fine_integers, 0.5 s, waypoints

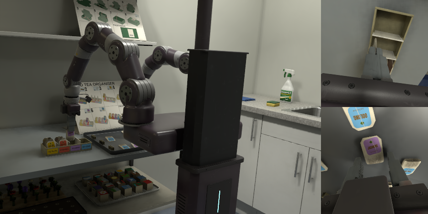R 488 -69 33, -13 2 -99, -8 -100 -1, 50. L 470 287 97, 7 0 -100, -100 0 -7, 1. Base. Camera -887 774 475, 79 -58 -18, -58 -81 5
48848,-6922,3298,-31221,1224,2049,5031,47028,28671,9681,-21890,21876,-759,135,0,0,0

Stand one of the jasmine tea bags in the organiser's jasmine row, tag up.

48614,-6876,1816,-31227,1223,2077,2731,47078,28638,6413,-21853,21848,-727,1635,3,1,3
